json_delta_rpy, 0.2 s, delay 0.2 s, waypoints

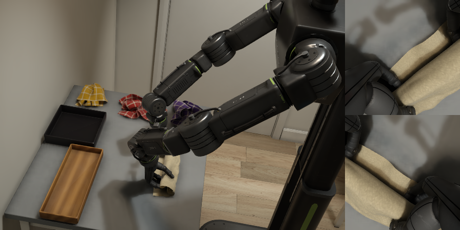R 384 -29 29, -83 12 -55, 55 1 -83, 17, tips 13 25 104, 18 54 105, 3 54 105, -11 53 103, -24 54 92. L 382 95 25, -84 -12 -53, -53 0 85, 13, tips 12 -24 104, 17 -50 105, 3 -49 105, -11 -49 102, -23 -46 92. Base. Camera 336 1093 1111, 5 -78 -63, -98 -14 11

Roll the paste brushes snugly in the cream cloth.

{"right": {"position": {"x": 4.1, "y": -0.7, "z": 6.6}, "rotation": {"roll": 0.1, "pitch": -2.7, "yaw": 0.0}, "grip": 0.41, "thumb": {"thumb_x": -0.1, "thumb_y": -8.7, "thumb_z": 0.4}, "index": {"index_x": 0.0, "index_y": 10.0, "index_z": 0.4}, "middle": {"middle_x": 0.1, "middle_y": 10.0, "middle_z": 0.8}, "ring": {"ring_x": -0.1, "ring_y": 10.4, "ring_z": -0.9}, "little": {"little_x": 0.4, "little_y": 11.5, "little_z": 0.1}}, "left": {"position": {"x": -0.6, "y": 0.2, "z": -0.1}, "rotation": {"roll": 0.0, "pitch": 0.1, "yaw": 0.0}, "grip": 0.00, "thumb": {"thumb_x": 0.9, "thumb_y": -12.0, "thumb_z": -3.4}, "index": {"index_x": 0.1, "index_y": 6.5, "index_z": -2.0}, "middle": {"middle_x": 0.3, "middle_y": 1.9, "middle_z": -0.9}, "ring": {"ring_x": 0.6, "ring_y": 1.8, "ring_z": -0.7}, "little": {"little_x": 0.2, "little_y": -0.8, "little_z": 0.0}}, "base": {"forward": 0.4, "left": 0.5, "turn_left": 0.0}}
